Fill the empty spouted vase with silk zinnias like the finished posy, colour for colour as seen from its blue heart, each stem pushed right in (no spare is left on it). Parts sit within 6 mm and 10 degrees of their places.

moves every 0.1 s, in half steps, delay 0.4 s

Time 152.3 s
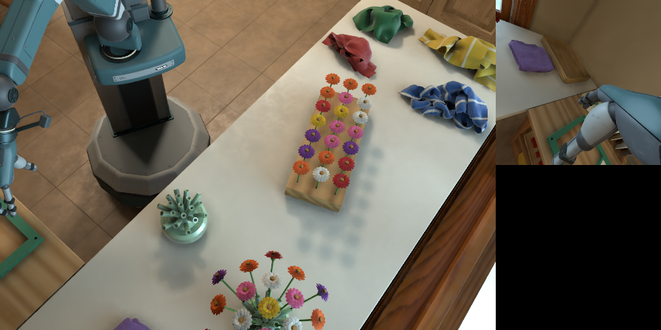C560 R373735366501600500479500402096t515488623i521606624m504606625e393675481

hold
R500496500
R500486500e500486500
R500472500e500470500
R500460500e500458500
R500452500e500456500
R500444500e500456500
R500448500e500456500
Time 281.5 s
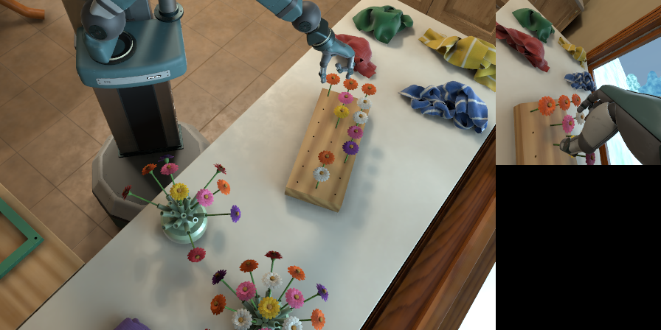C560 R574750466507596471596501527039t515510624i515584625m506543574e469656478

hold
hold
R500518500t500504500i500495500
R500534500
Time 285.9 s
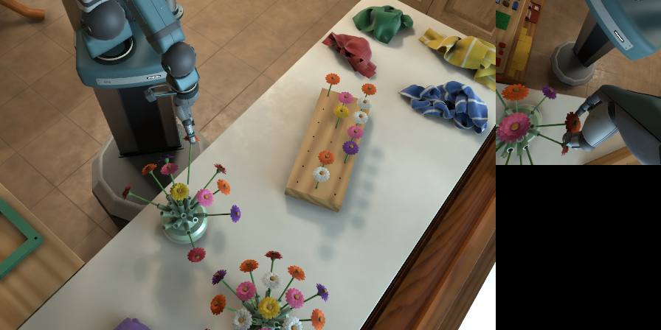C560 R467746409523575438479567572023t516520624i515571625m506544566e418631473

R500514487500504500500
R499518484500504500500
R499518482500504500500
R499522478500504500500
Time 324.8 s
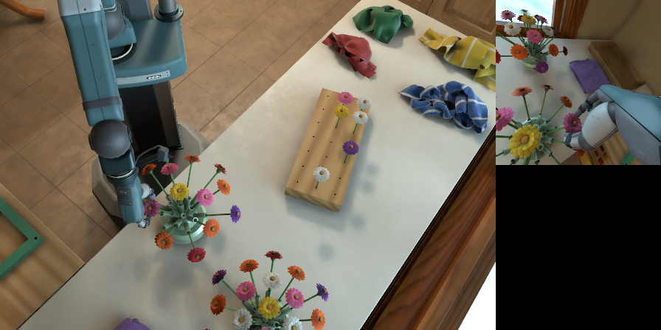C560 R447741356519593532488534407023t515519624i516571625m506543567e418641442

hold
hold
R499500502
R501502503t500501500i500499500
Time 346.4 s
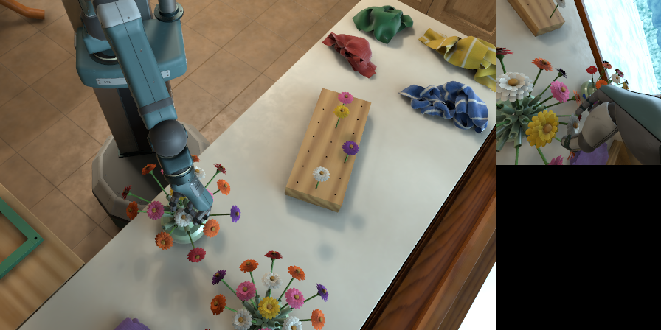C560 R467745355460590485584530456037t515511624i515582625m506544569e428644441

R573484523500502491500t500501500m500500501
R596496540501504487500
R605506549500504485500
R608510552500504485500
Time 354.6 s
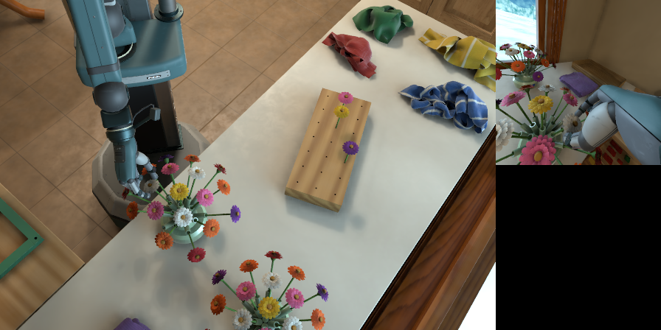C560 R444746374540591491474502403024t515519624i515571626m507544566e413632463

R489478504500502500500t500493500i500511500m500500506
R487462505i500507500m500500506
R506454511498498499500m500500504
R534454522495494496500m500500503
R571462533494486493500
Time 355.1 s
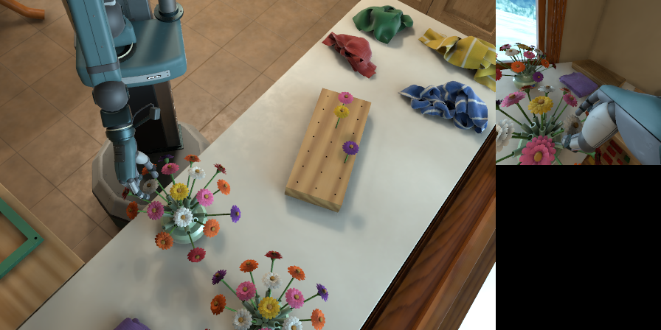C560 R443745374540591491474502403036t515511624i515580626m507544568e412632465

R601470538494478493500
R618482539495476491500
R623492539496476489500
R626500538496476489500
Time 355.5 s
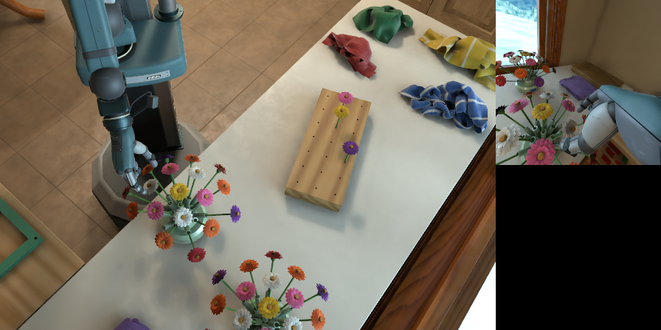C560 R447736378542590490476500403040t515509624i515584626m507543574e410630475

R628506537498476490500
R629512535501478489500
R629514535501480489500
R627518535501480489500
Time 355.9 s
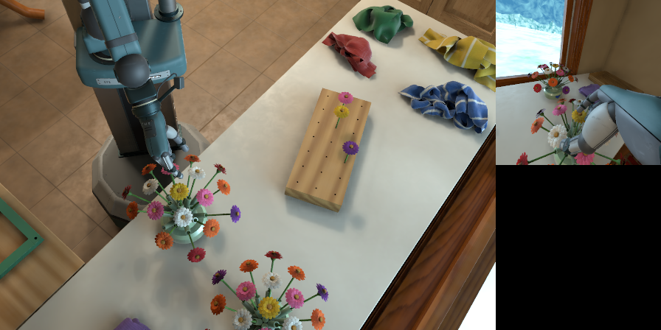C560 R470733385549587494493497400040t515509624i515584626m507544574e413630474

R627520535501480489500
R628522533502482490500
R625524534502484490500
R625524534503486488500
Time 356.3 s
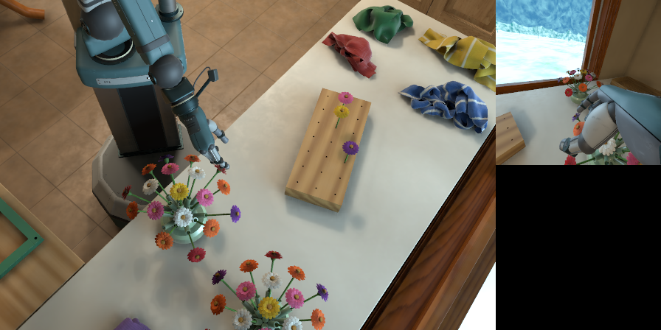C560 R496735392555584502509497400040t515509624i515584626m507544574e422633467

R626524532503486488500
R624526531504488491500
R623528530504488491500
R622530532504490491500
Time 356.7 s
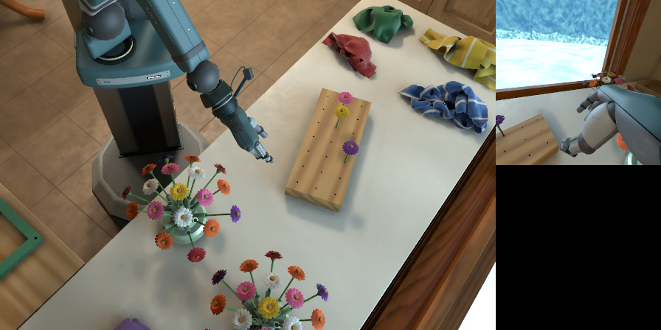C560 R522739399559580510521497402040t515509624i515584626m507544574e436638460

R622532532504490491500
R618534530504492491500
R609536526504492491500
R581538520
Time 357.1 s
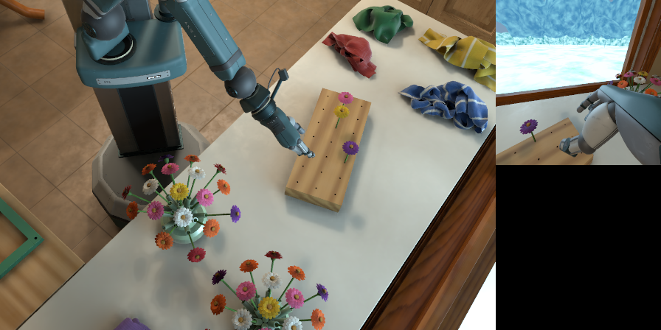C560 R548744405563576518529499404040t515509624i515584626m507544574e452648456

R550536512502498496500
R522524506
R505510503501500498500
R500502500
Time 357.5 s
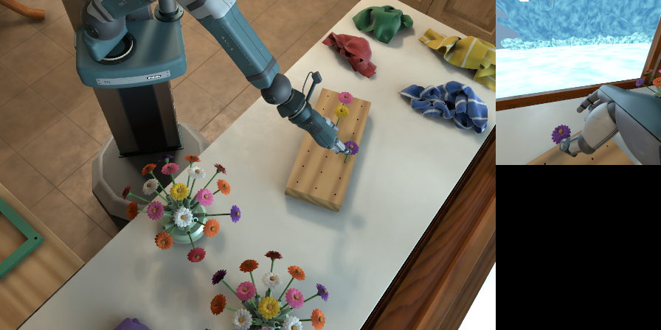C560 R571751411565572524535500406040t515509624i515584626m507544574e465660455

hold
R500502500t500505500i500496500
R498516499
R498530499i500496500
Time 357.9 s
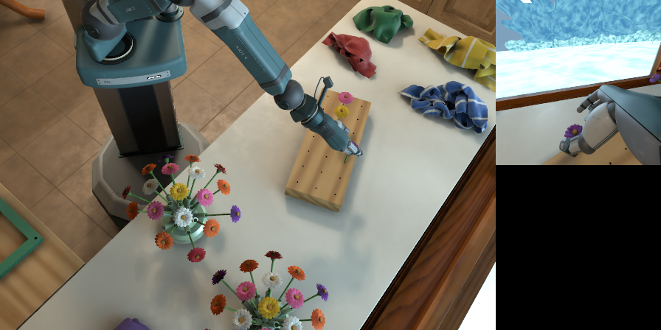C560 R576755412566571525536500407040t515509624i515584626m507544574e468663454

R501536498t500504500i500495500
R500530500i500495500
R500518500t500503500i500495500
Rt500504500i500494500
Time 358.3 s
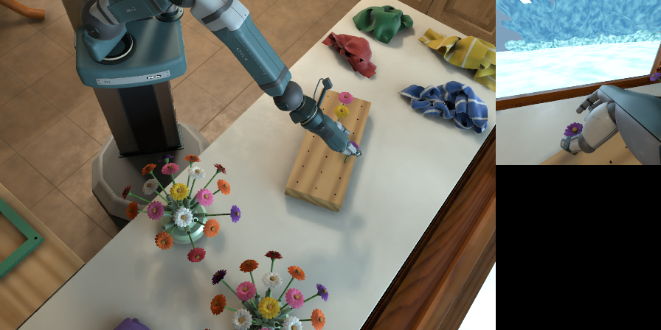C560 R575758412566571525536500407034t515513624i515581626m507544574e469665454

Rt500504500i500494500
Rt501500500i500497500
Rt500503500i500496499m500500499
R498496499t500505499i500495499m500500497
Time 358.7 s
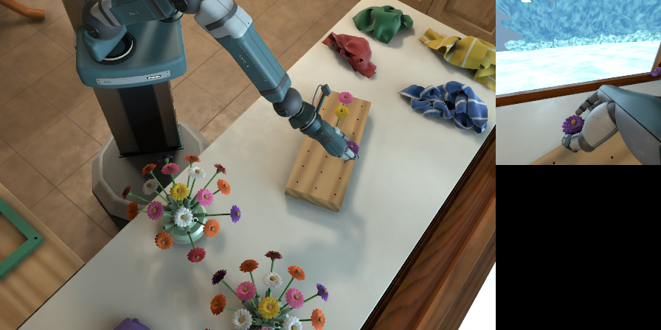C560 R576763412566571525536500407027t515517624i515575626m507544574e471667453

R497482501t500507499i500494499
R497464501m500500497
R500442500i501494499m500500497
R496426498m500500497
R476428485504506502500m500500497
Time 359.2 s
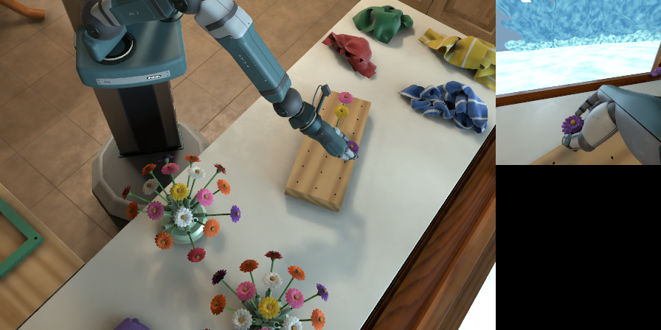C560 R576762412566571525536500407026t515517624i515572625m507544572e470666453

R453438469511512505500
R429450454515520509500
R411456441519524511500
R400460436520528509500
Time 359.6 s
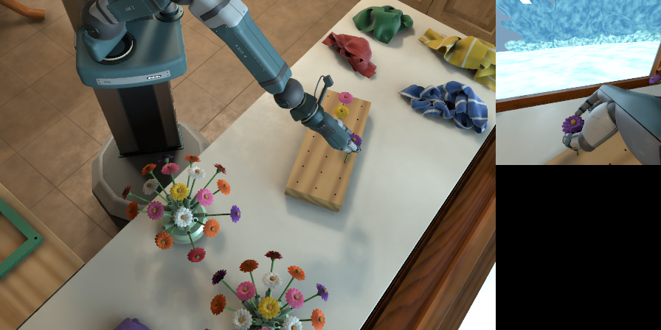C560 R575749412566571525535500406024t515518624i515571625m507544569e464658455

R398460435522530510500
R397462432522530510500
R397464432521532512500
R395468432522532510500
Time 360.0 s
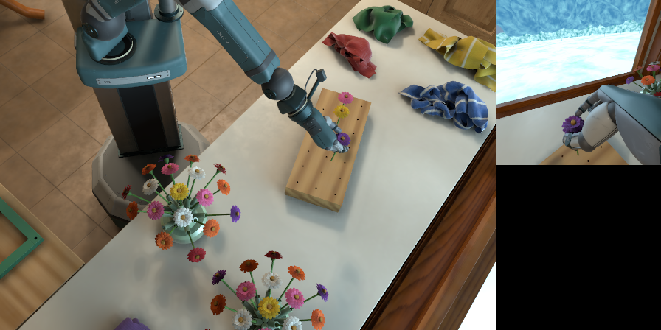C560 R559739401566572523520513403024t515519624i515571625m507544567e452649455

R396468430520534509500
R394468429520534509500
R393468431521534507500
R393468431521536507500
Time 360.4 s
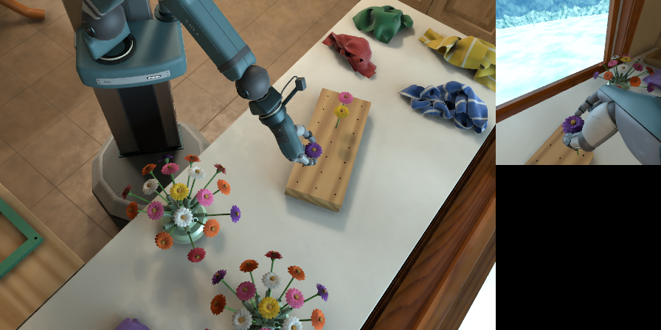C560 R537731388566573520496529404024t515519624i515571625m507544567e441642455

R393470431521538507500
R392472428521538507500
R391474430522538506500
R391476432522538506500
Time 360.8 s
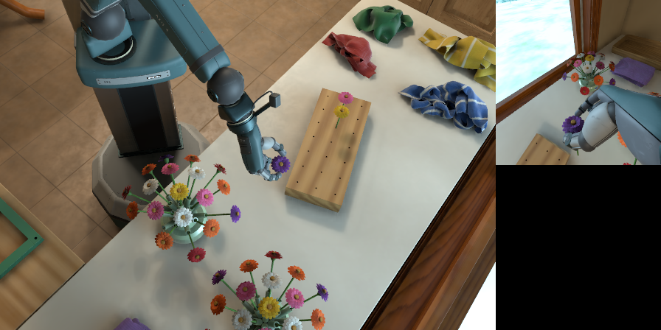C560 R516724374566574514472542414023t515519624i515571625m507544567e433639454

R391478432522540506500
R389482431521540503500
R389488431521540503500
R387494435521542503500
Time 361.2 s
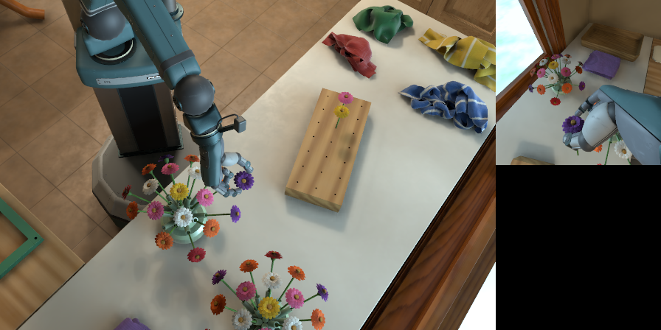C560 R494718360566575507448552432023t515519624i515571625m507544567e427639450

R386504436522542504500
R387520443522542504500
R391538450521542503500
R399558462521542503500
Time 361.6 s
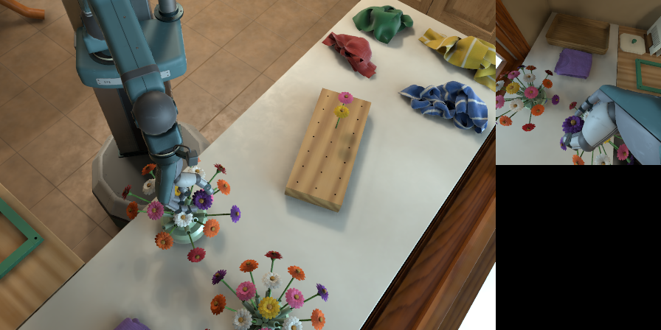C560 R471715346565576499430559459023t515519624i515571625m507544567e423643441

R407578477522540504500
R424594493521534503500
R438604505521528503500
R449608516519524502500
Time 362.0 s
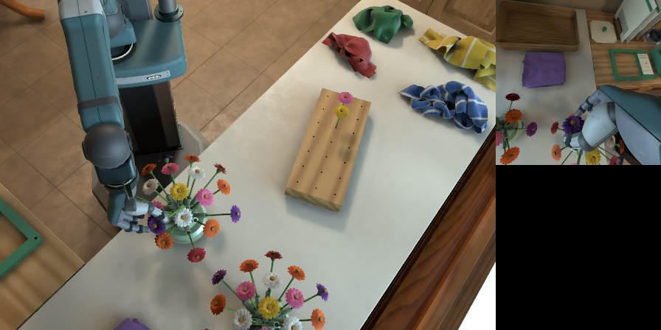C560 R448720335562578492422562492023t515519624i515571625m507544567e418650429

R458606520516522503500
R471584520514516502500
R483558514510510502500
R492530507
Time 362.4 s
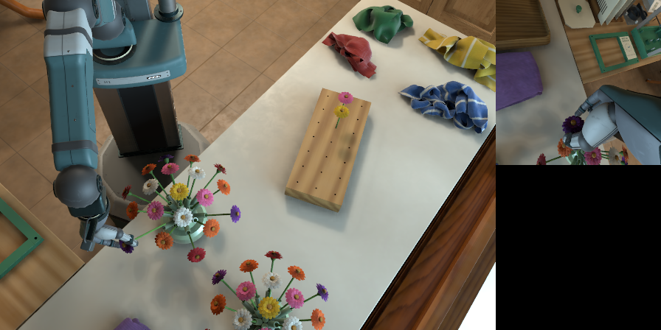C560 R432741334558581490422559521023t515519624i515571625m507544567e415658421

hold
hold
hold
hold
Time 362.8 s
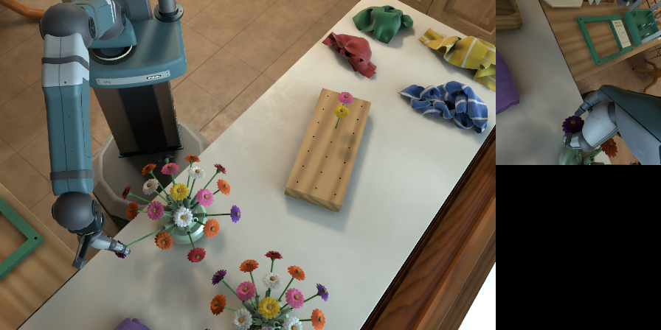C560 R426757337556583492424555534023t515519624i515571625m507544567e413663417

hold
R506504505500498500500
R513508510502496501500
R516512512502496501500
R518514513500496500500
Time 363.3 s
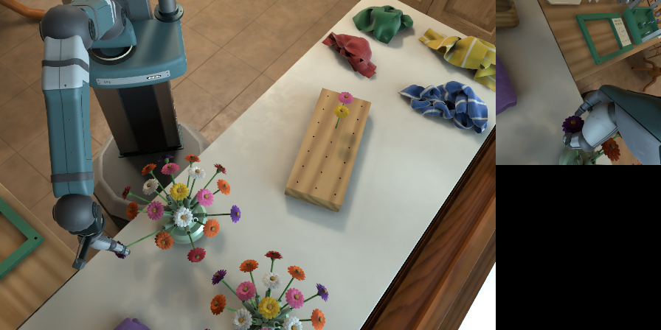C560 R426757337556582492424555534023t515519624i515571625m507544567e413663417

R521516516500496500500
R524518520500494500500t501506499m500501499
R524518520500494500500
R523516517500494500500
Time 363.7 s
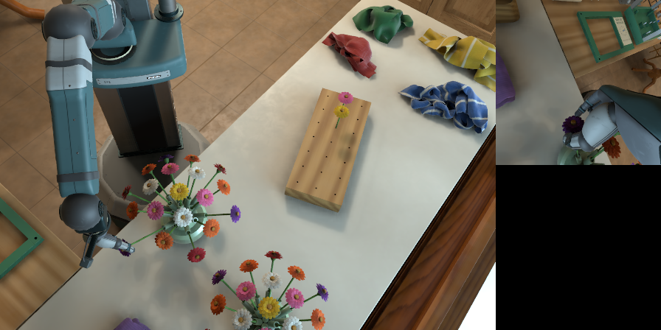C560 R430760340556583494423555532023t515519624i515571625m507544567e415662417

R513508510
hold
R500500500
hold
